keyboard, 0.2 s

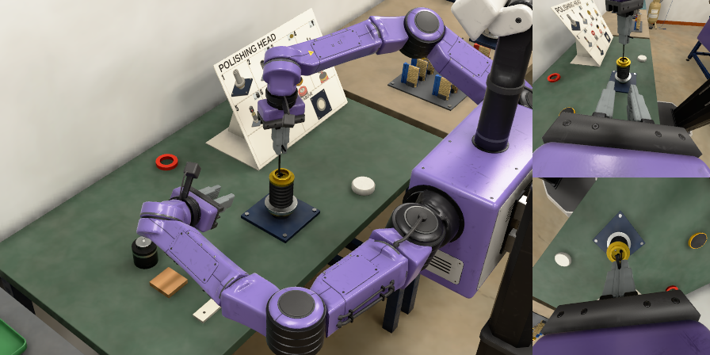R 42 998 1335, 0 100 0, -94 0 -34, 3. L -82 987 1147, 48 38 79, 81 15 -57, 25. Base. Camera 1215, 1 63 78, 100 -1 0

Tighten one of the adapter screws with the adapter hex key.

R> f2 q22 x3
